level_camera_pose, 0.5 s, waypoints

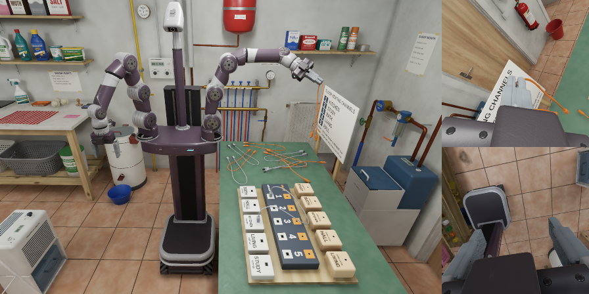R -557 628 1050, 0 100 0, -100 0 1, 94. L 467 280 1159, 71 42 -57, -65 70 -29, 2. Base. Camera 823, 1 48 88, 100 -1 0
R361657513500600500400500501094 L617570540571542443435570471002 B500500500

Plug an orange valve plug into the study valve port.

L616570540571542443435570471000
